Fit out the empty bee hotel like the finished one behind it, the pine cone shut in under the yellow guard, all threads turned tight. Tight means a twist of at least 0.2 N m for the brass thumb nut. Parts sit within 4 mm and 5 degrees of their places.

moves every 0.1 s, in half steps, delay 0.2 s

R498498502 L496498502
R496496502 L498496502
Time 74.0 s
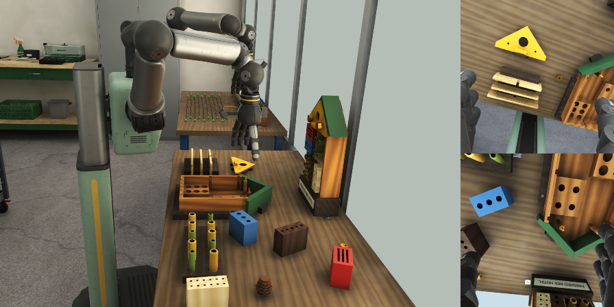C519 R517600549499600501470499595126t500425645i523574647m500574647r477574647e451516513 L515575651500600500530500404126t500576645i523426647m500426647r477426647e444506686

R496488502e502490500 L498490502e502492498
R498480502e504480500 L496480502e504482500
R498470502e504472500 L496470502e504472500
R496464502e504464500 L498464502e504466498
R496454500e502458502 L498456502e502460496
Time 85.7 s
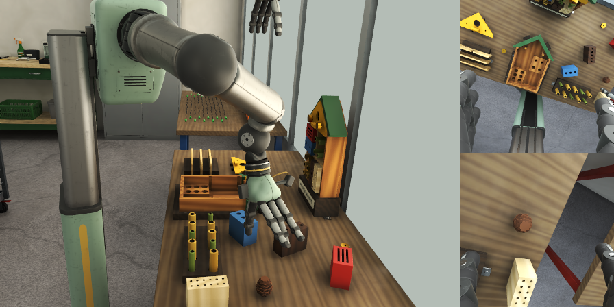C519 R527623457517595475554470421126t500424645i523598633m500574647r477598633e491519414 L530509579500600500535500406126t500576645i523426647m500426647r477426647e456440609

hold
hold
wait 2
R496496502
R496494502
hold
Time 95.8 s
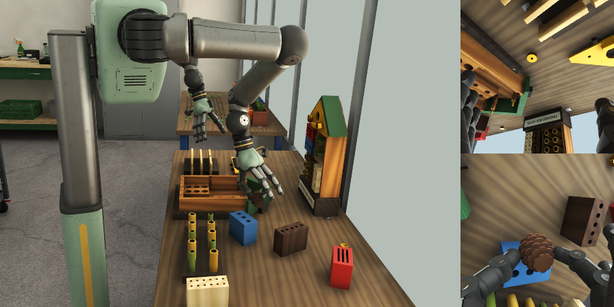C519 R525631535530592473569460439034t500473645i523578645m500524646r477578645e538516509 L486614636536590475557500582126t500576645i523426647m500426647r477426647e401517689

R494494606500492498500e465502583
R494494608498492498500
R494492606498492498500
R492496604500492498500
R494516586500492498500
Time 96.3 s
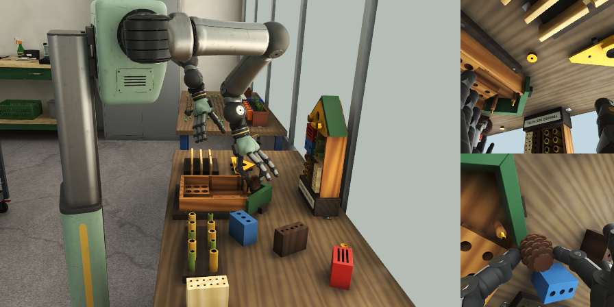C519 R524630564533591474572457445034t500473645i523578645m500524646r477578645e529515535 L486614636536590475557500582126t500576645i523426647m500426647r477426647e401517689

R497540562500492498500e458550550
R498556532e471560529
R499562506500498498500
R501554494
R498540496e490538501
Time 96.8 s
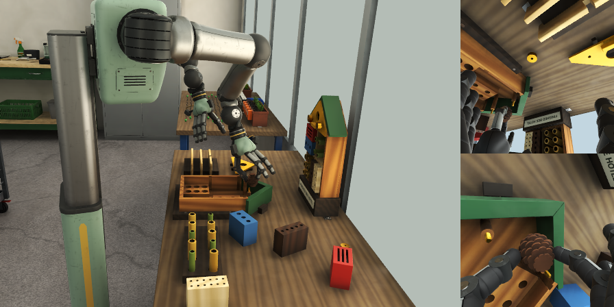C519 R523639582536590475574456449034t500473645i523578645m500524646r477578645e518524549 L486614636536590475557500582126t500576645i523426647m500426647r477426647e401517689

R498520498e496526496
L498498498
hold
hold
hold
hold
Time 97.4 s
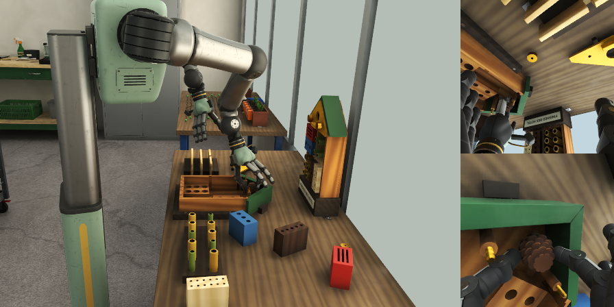C519 R523646582536590475574456450034t500473645i523578645m500524646r477578645e516532549 L486614636536590475557500582126t500576645i523426647m500426647r477426647e401517689

R501498494
hold
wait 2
R496500500
R492502501
R492504499
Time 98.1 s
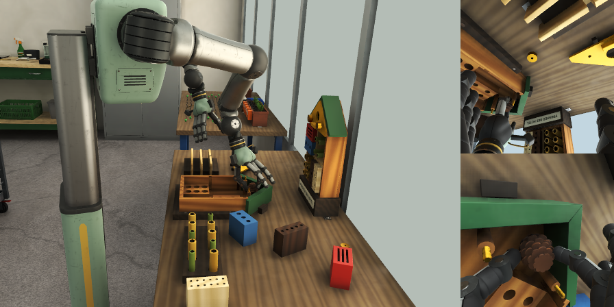C519 R524646582536590475574456450034t500473645i523578645m500524646r477578645e516532549 L486614636536590475557500582126t500576645i523426647m500426647r477426647e401517689

R494506499
R496508500
R498508498
R498508498
R498510498
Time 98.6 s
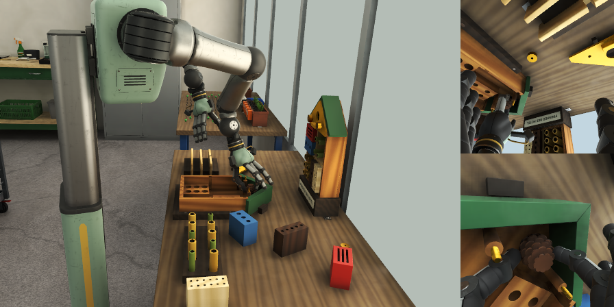C519 R522648583536590475574456450034t500473645i523578645m500524646r477578645e515533550 L486614636536590475557500582126t500576645i523426647m500426647r477426647e401517689

R498510496e498520496
R498510496e499524494
R500510496e499520494
R500508496
R498506498
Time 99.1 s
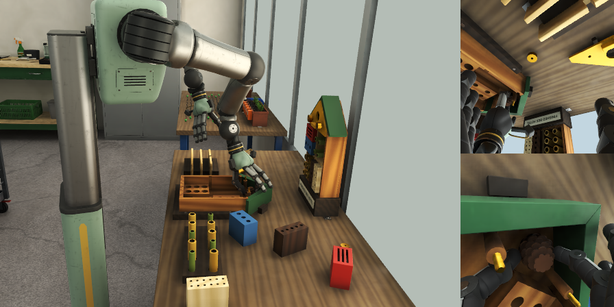C519 R522651583536590475574456450034t500473645i523578645m500524646r477578645e514537549 L486614636536590475557500582126t500576645i523426647m500426647r477426647e401517689

R498498498
hold
hold
hold
hold
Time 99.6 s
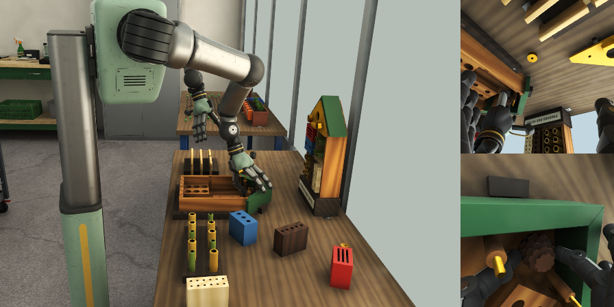C519 R522652583536590475574456450034t500473644i523578645m500525646r477578645e514538549 L486614636536590475557500582126t500576645i523426647m500426647r477426647e401517689

hold
Rt500505499m500490498 L495498511502508502500t500497500i500503500m500503500r500503500
Rt500501500m500499500 L488496531505516507500t500493500i500507500m500507500r500507500
Rt500499500m500501500 L480496556509528513500t500490500i500509500m500509500r500509500
L474498574512540517500t500489500i500510500m500510500r500510500
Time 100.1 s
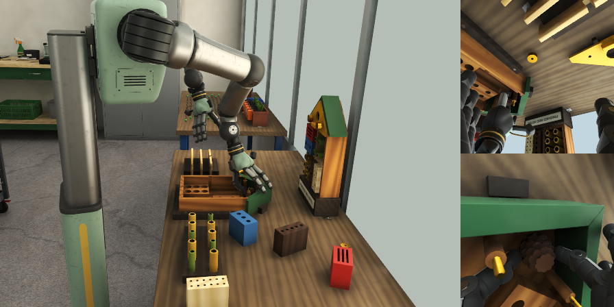C519 R522652583536590475574456450034t500473644i523578645m500525647r477578645e514538549 L486614637535590474559500581126t500575645i523427647m500427647r477427647e401517689

Rt500499500m500500499 L470496585514546520500t500490500i500510500m500510500r500510500
Rt500499500m500501500 L468496591518550520500t500492500i500511500m500511500r500511500
Rt500497500m500502500 L468496591520550518500t500494500i500511500m500511500r500511500e534482502
Rt500496500m500502500 L466500589522550517500t500495500i500511500m500511500r500511500e536484500
Rt500498500i500502499m500502500r500502499 L472516573524552515500t500494500i500511500m500511500r500511500e542490503
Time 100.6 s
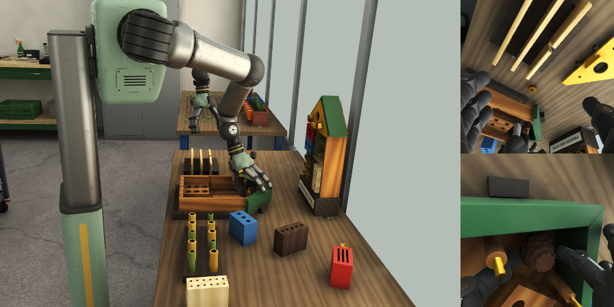C519 R522652583536590475574456450038t500472645i523578645m500528647r477578645e514538549 L479614657513596477583502555101t500561646i523442647m500442647r477442647e403514689

R498494496i500513493r500513493 L478536556525552513500t500493499i500511500m500511500r500511500e548496503
R498478498i500516491r500516491 L489544529521540508500t500491499i500504500m500504500r500504500
R500460498t500499500i500515491r500515491 L495540506515524506500t500491500i500504500m500504500r500504500
R498446498i500512492r500512492 L498524496508512503500t500490500
R498436496500506500500i500508493r500508493 L498506496t500499500
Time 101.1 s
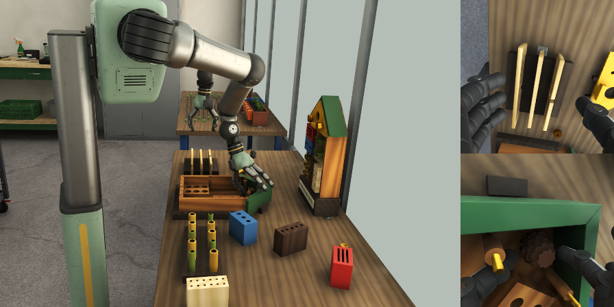C519 R522650582536590475574456450043t500469645i523588640m500530647r477588640e515537549 L473620676495600495599506515077t500552645i523457647m500457647r477457647e413512689

R500430498499528506500e510454501 Lt500492499i500507499m500507499r500507499
R502428498501552512500i500504496r500504496e505438509 Lt500500499i500501500m500501500r500501500
R502426498502564514500i500502498r500502498e508434501 Lt500497500
R503426494504568515500e515430496 Lt500498500
R498438482507570513500e523434476
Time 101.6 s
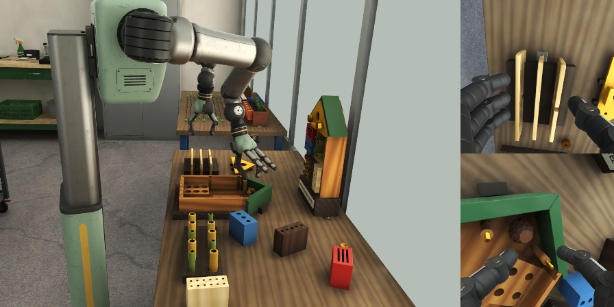C519 R522634582527591469565459436044t500468645i523597634m500530647r477597634e519524548 L473624676493600499599507509064t500543645i523462646m500462646r477462646e416513689

R496448467509572513500e536446452
R489466451509570513500e546462431
R487480438511570511500e557484402
R482490428513570510500e562506374
R481498421513570508500e554518361
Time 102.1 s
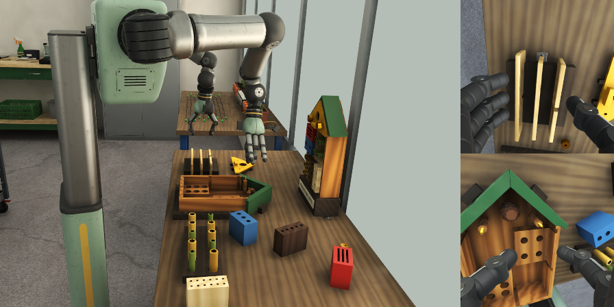C519 R521619576495595468515469406044t500468645i523596635m500530647r477596635e527508537 L473624676493600499599507510064t500542645i523460647m500460647r477460647e416513689

R479500417513570506500
R477500419514568504500
R477498419514568502500e512536336
R477500419516570502500 Le502506502
R477500417516570500500
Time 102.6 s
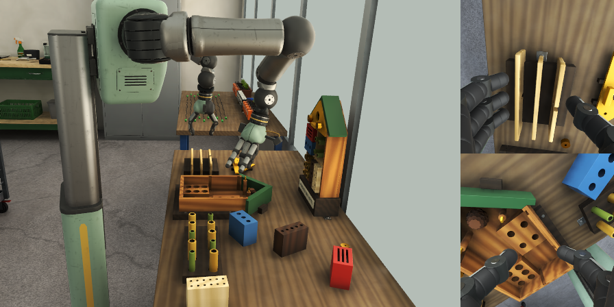C519 R515618556476597491455481413044t500468645i523596635m500530647r477595635e539511497 L473624675493600499599507510064t500542645i523460647m500460647r477460647e416513689

R477500417515572496500
R477500421513570493500
R475500421511568493500
R478500429511560493500e428506385
R480500441509552493500
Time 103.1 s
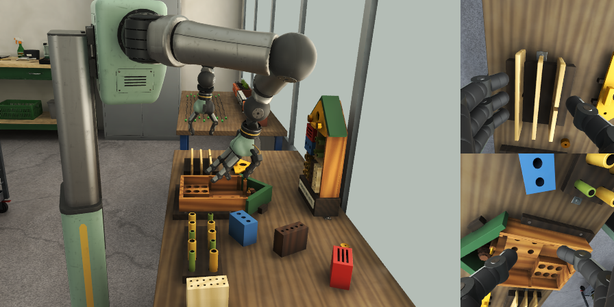C519 R509618536483596520410493457044t500468645i523595635m500530647r477595635e530519453 L473624675494600499599507510064t500542645i523460647m500460647r477460647e415514689

R486500462505534494500
R492500479502518498500
hold
hold
hold
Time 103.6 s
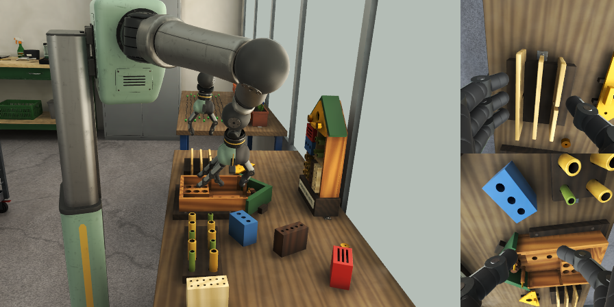C519 R505618523498595530400500496044t500468645i523595635m500530647r477595635e515521432 L473623675493600499599507510064t500542645i523460647m500460647r477460647e416514689

hold
hold
hold
R498500500
hold
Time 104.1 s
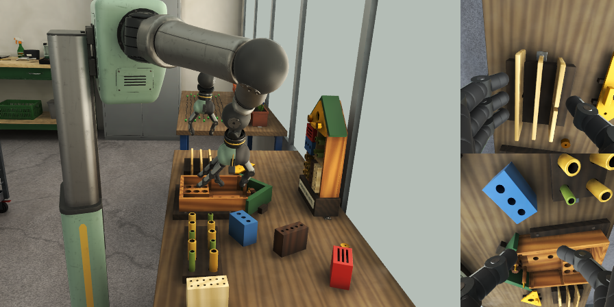C519 R505618523498595530400499496044t500468645i523595635m500530647r477595635e515521432 L473624675493600499599507510064t500542645i523460647m500460647r477460647e416514689

R498500500
hold
L496498498
hold
Lt500496500i500504500m500504500r500504500
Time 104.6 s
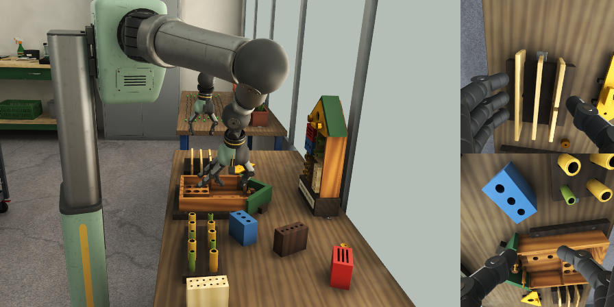C519 R505618523498595530400499496044t500468645i523595635m500530647r477595635e515521432 L473624675493600499599507510064t500542645i523460647m500460647r477460647e416514689

Lt500493500i500507500m500507500r500507500
Lt500490500i500510500m500510500r500510500
Lt500488500i500511500m500511500r500511500
L505498492t500488500i500512500m500512500r500512500
L517500478t500488500i500512500m500512500r500512500
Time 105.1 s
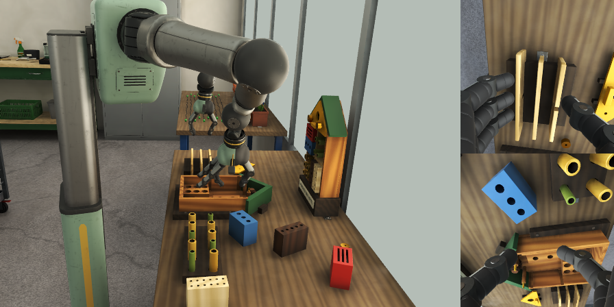C519 R505618523498595530400499496044t500468645i523595635m500530647r477595635e515521432 L473624675493600499599507510050t500535645i523468647m500468647r477468647e415514689

L531506459t500488500i500507500m500507500r500507500
L547514441t500494499i500504499m500504499r500504499
L549536441t500499500i500502500m500502500r500502500
L533568459t500498500i500504500m500504500r500504500
L512580481t500495498i500502499m500502499r500502499
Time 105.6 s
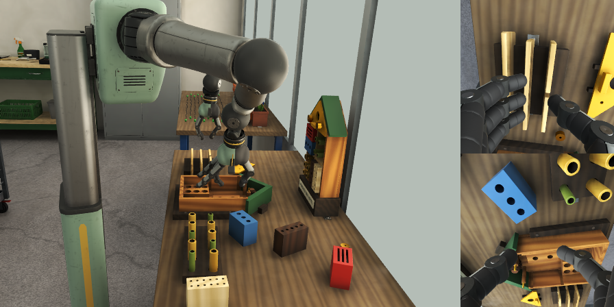C519 R505618523498595530400499496044t500468645i523595635m500530647r477595635e515521432 L481626666493600499599507509023t500521645i523480647m500480647r477480647e424515688

L501572494500500498500t500486496i500507498m500507498r500507498
L496554500t500498500i500501500m500501500r500501500
L496538500t500497500i500502500m500502500r500502500
L498522500t500505502i500498501m500498501r500498501e502524496
R498500498 L498510500e500516498
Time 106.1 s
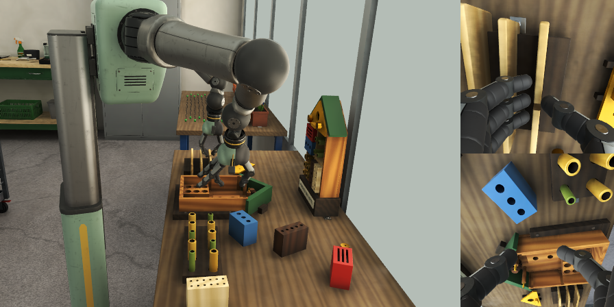C519 R505618523498595530400499496044t500468645i523595635m500530647r477595635e515521432 L483644662493600499599507510012t500514643i523485646m500485646r477485646e436524685

hold
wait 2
Lt500497500i500503500m500503500r500503500
Lt500496500i500505500m500505500r500505500
L498498500500498500500
Lt500496500i500505500m500505500r500505500
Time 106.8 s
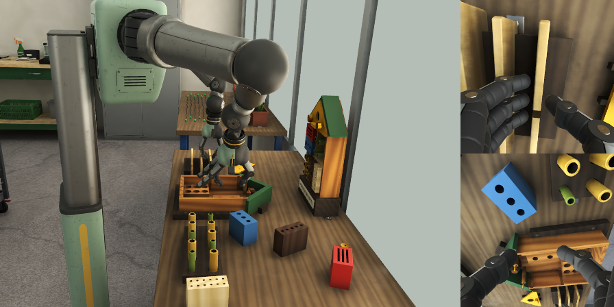C519 R505618523498595530400499496044t500468645i523595635m500530647r477595635e515521432 L483647662494600499599506510016t500518645i523484647m500484647r477484647e436526685

Lt500496500i500505500m500505500r500505500
Lt500496500i500505500m500505500r500505500
Lt500500501i500501500m500501500r500501500
Lt500492496i500504498m500504498r500504498
Lt500483491i500508496m500508496r500508496
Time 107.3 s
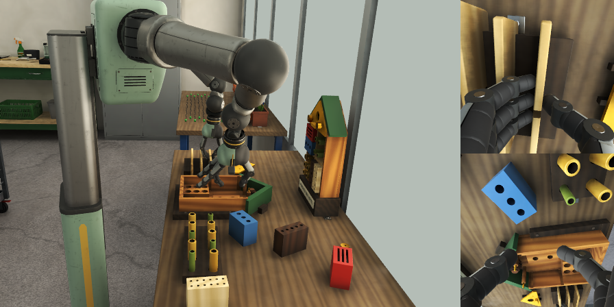C519 R505618523498595530400499496044t500468645i523595635m500530647r477595635e515521432 L483647662494600499599507511006t500514645i523490647m500490647r477490647e436526685

L498496498t500477488i500511495m500511495r500511495
L498476498m500511495r500511495
L500454500500502500500i500511495r500512495
L500428496m500512495
L500412486
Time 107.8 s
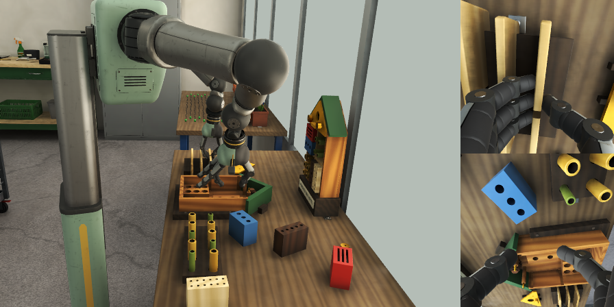C519 R505618523498595530400499496044t500468645i523595635m500530647r477595635e515521432 L483645662493600499599507511003t500512644i523491646m500491646r477491646e435526685

L503426454
L505452418
L508474394e558492484
L509486388
L509490386500500500500
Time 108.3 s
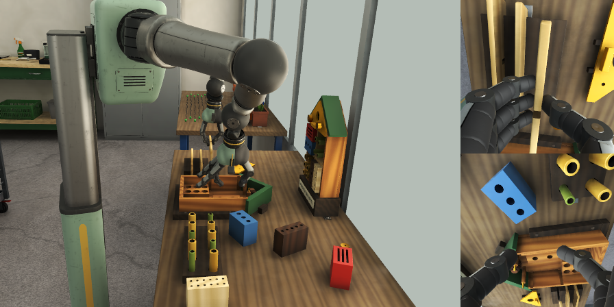C519 R505618523498595530400499496044t500468645i523595635m500530647r477595635e515521432 L484627652494600499599506510003t500512644i523491646m500491646r477491646e434519686

L507490388
L507490388
L507490388
L509490388e589510440
L509492388498500500500e590494432
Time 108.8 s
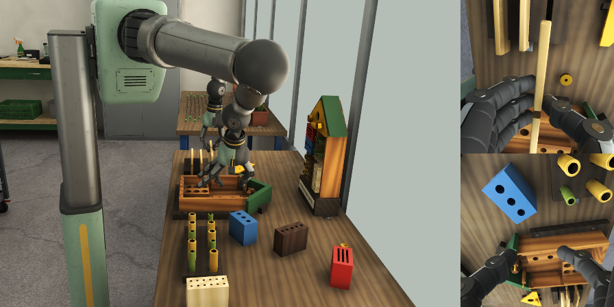C519 R505618523498595530400499496044t500468645i523595635m500530647r477595635e515521432 L486624622493600499599507510003t500512644i523491646m500491646r477491646e454521677

L507490386e592486420
L507492388e584496413
L505500398e567512419
L504512408e555522422
L502528444
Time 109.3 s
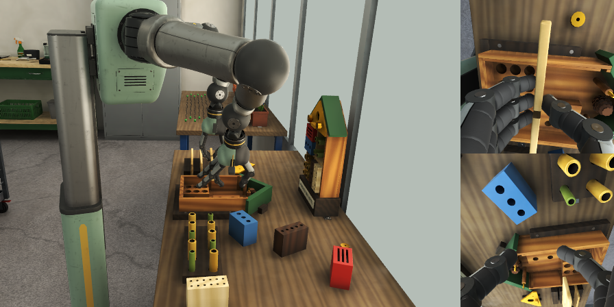C519 R505619523498595530400499496044t500468645i523595635m500530647r477595635e515521432 L488622591493600499599507509003t500512644i523491646m500491646r477491646e478520657

L498538482
L498528504
hold
hold
hold
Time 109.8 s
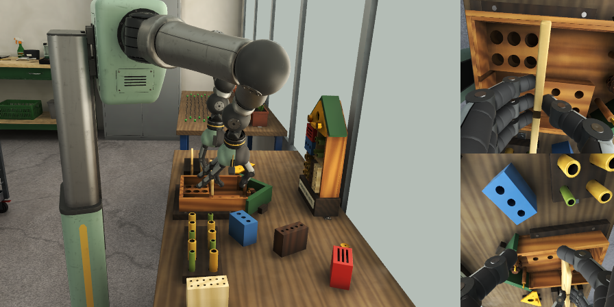C519 R505618523498595531400499496044t500468645i523595635m500530647r477595635e515521432 L488629578493600498599507510003t500512644i523491646m500491646r477491646e485527645

hold
L496502500500500502500
L496506502500500504500
L496510504
L496510502
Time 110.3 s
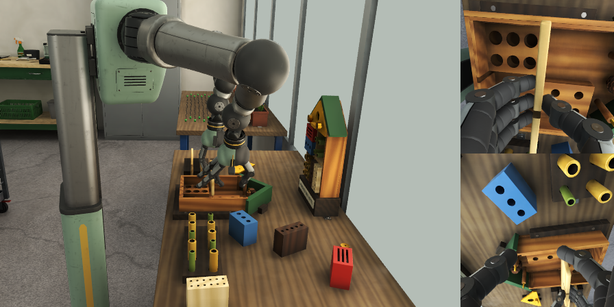C519 R505618523498595531400499496044t500468645i523595635m500530647r477595635e515521432 L488629578492600498599508510003t500512644i523491646m500491646r477491646e485527645

L498508502
L498508502
L498508502
L498508502
L498510500
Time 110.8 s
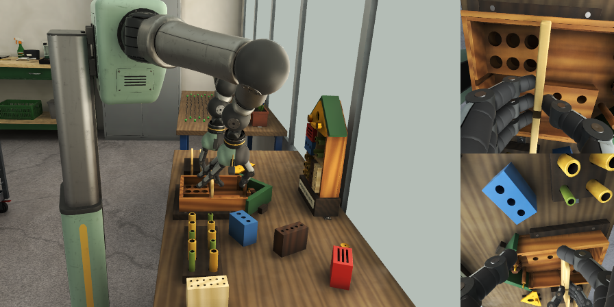C519 R505618523498595531400499496044t500468645i523595635m500530647r477595635e515521432 L488632579491600498599509510003t500512644i523491646m500491646r477491646e484529645

L496510498
L496510498
L496512498
L498512496
L498510496
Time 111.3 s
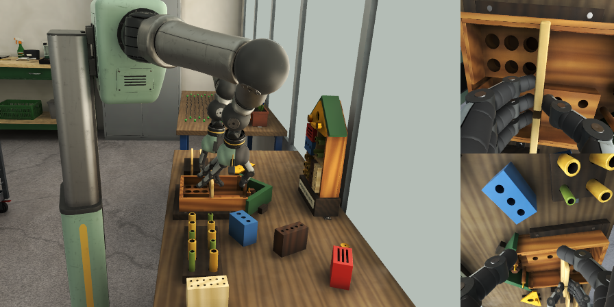C519 R505618523498595530400499496044t500468645i523595635m500530647r477595635e515521432 L488635579491600498599509510003t500512644i523491646m500491646r477491646e484530645

L498498500
hold
hold
hold
hold
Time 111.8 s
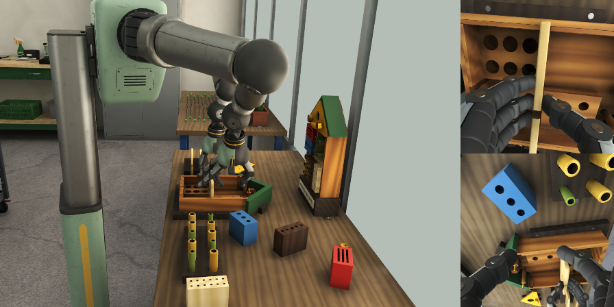C519 R505618523498595530400499496044t500468645i523595635m500530647r477595635e515521432 L488636579491600498599509510003t500512644i523491646m500491646r477491646e484531645

hold
Rt500499500m500501500 L496486500
Rt500495500m500505500 L498474500
Rt500492500m500508500 L498468500
Rt500489500m500511500 L496472502
Rt500488500m500512500 L498482502
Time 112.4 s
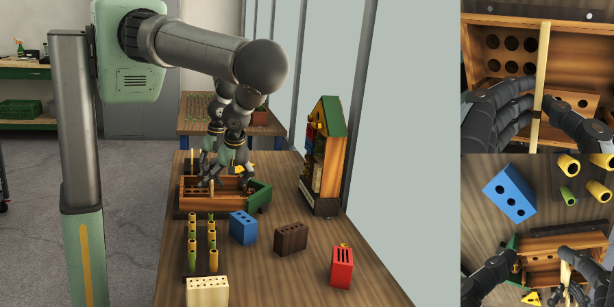C519 R505618523498595531400499496046t500467645i523595635m500531647r477595635e515521432 L488633579491600498599509510003t500512644i523491646m500491646r477491647e484530646

Rt500487500m500512500
Rt500487500m500512500
Rt500487500m500512500
Rt500487500m500511500
Rt500486500m500511499
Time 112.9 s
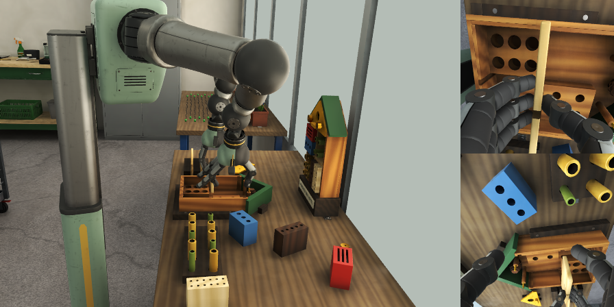C519 R505618523498595531400499496078t500452645i523595635m500548647r477595635e515521432 L488629579491600498599509510003t500512644i523491646m500491646r477491647e484527646

Rt500488500m500511499 L496500504
R496498504t500487500m500512500
Rt500488500m500512500
Rt500493500m500509500
Rt500497501m500504500
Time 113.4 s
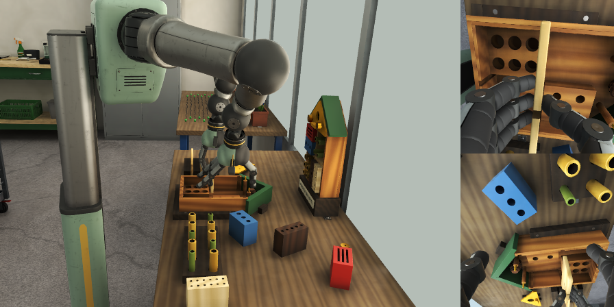C519 R505618523498595531400499496114t500433645i523595635m500565646r477595635e515521432 L488630580491600498599509510003t500512644i523491646m500491646r477491647e484527646

Rt500498500
hold
L498500500504500500500
L498502496510500501500e522490466
L499502494514498504500e530484451
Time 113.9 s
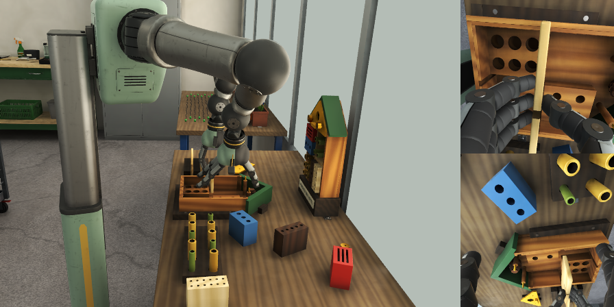C519 R505618523498595531400499496126t500425645i523595635m500574646r477595635e515521432 L488630580491600498599509510003t500512644i523491646m500491646r477491647e484527646

L501502494514498504500e528484451
L500504496510500501500
L498508498
L496510502
R498498504 L496510504
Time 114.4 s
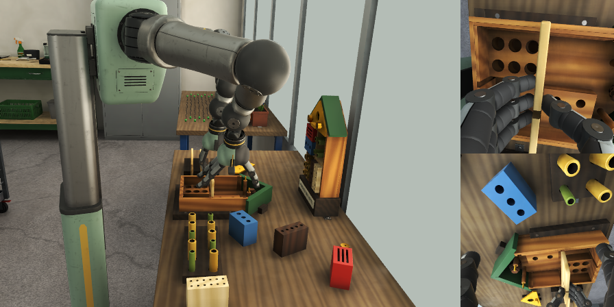C519 R505618523498595531400499496126t500425645i523595635m500574647r477595635e515521432 L488631578489599508599510511003t500512644i523491646m500491646r477491647e490525636

L496510502e503500494
L498510500e503500492
L498510500e500506496
L498510502
L498510502
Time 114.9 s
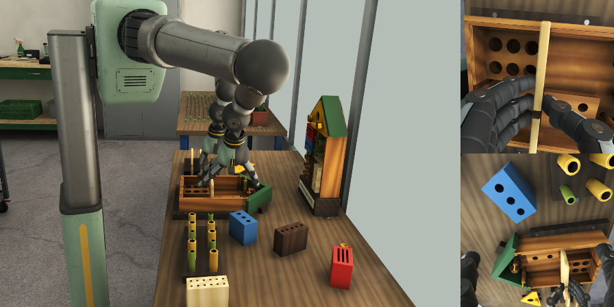C519 R505618523498595530400499496126t500425645i523595635m500574647r477595635e515521432 L488634578489599509599510511003t500512644i523491646m500491646r477491647e490526635

L498508502
L496510502
L496510500
L498510500
L498508502
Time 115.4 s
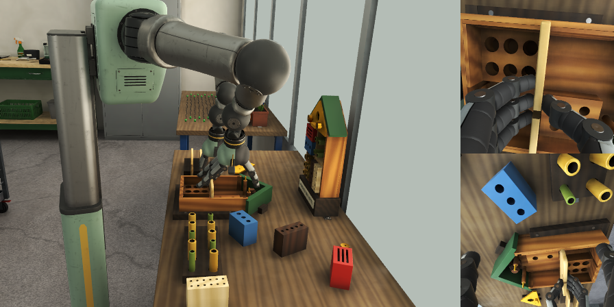C519 R505618523498595530400499496126t500425645i523595635m500574647r477595635e515521432 L488637578489599508599510511003t500512644i523491646m500491646r477491647e490528635

L498508502
L498510502
L498510502
L498510502t500480490i500512494r500513494
L496510500
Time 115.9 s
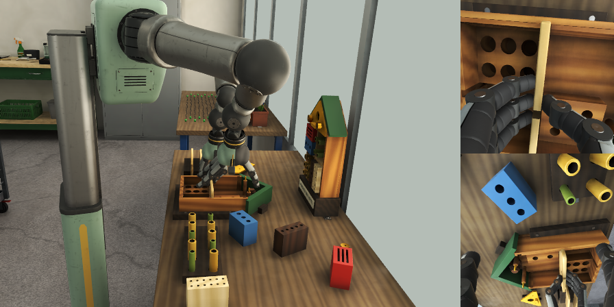C519 R505618523498595531400499496126t500425645i523595635m500574647r477595635e515521432 L488640578489599508599510511003t500512644i523491646m500491646r477491647e490530634

L496510500
L498508500
L498508502
L498510502
L498510502e496514502
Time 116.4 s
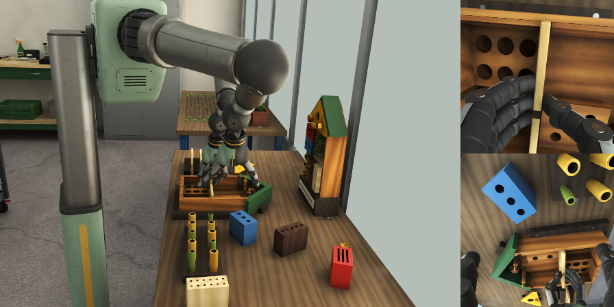C519 R505618523498595531400499496126t500425645i523595635m500574647r477595635e515521432 L488643578489599508599510511003t500512644i523491646m500491646r477491647e489532634

L498510502e494520501
L496510502
L496506500
L498502500
hold
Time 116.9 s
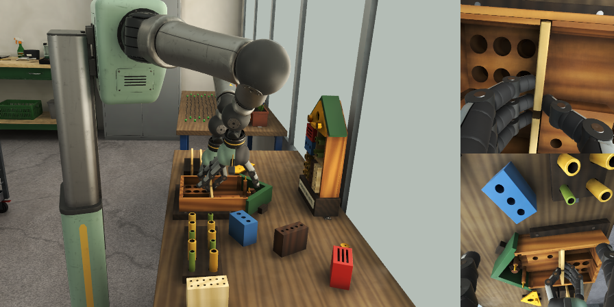C519 R505618523498595531400499496126t500425645i523595635m500574647r477595635e515521432 L488646578489599508599510511003t500512644i523491646m500491646r477491647e488536634

hold
Lt500485494i500509497m500510496r500510496
L498502502500498500500t500495498i500503499m500503499r500503499
Lt500501500i500499500m500499500r500499500
hold
Lt500501500i500499500m500499500r500499500
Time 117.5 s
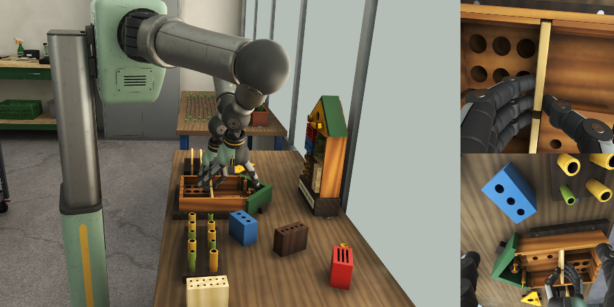C519 R505618523498595531400499496126t500425645i523595635m500574647r477595635e515521432 L488646578489599508599510512004t500512644i523490646m500490647r477490647e488536634

L496500500i500499500
Lt500503500i500497500m500497500r500497500
L498494500t500504500i500496500m500496500r500496500
L498476502m500497500
L497458508i500497500m500497500r500497500
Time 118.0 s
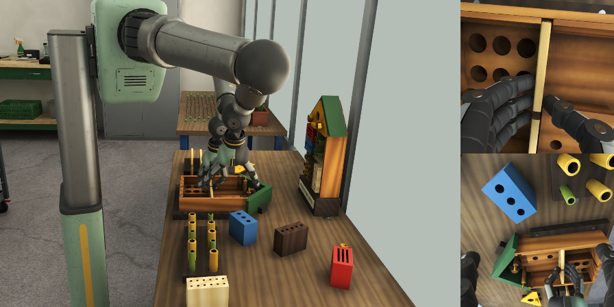C519 R505618523498595531400499496126t500425645i523595635m500574647r477595635e515521432 L488647578489599508599510512010t500515645i523488646m500488647r477487647e488536634

L490450531498502500500
L485454559496502498500
L480470586i500499500m500499500
L476490604496500500500
L473498612496500500500
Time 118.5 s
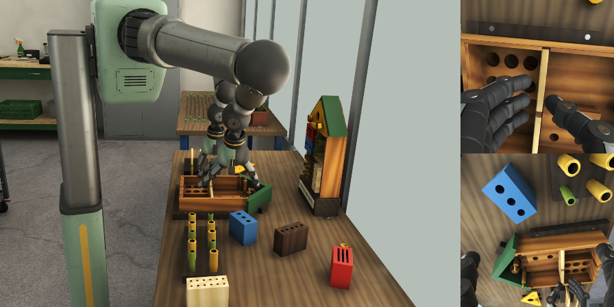C519 R505618523498595531400499496126t500425645i523595635m500574647r477595635e515521432 L487636587490599507599509511016t500518645i523484647m500484647r477484647e486529642

L474498610e426474588
L474498610498500498500e418470583
L476500608496500498500
L476500608e397492573
L476498610498500500500e392498564
